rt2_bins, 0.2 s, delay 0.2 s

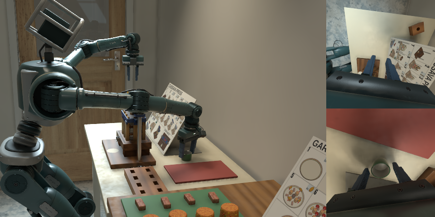R 612 -116 33, -6 11 -99, -85 -52 0, 66. L 440 323 301, 0 0 -100, 99 -10 0, 30. Base. Camera 89 -1615 658, 25 93 -26, 97 -25 3

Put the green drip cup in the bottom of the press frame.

0 128 128 128 128 128 128 161 128 128 128 128 128 128 186 128 128 128
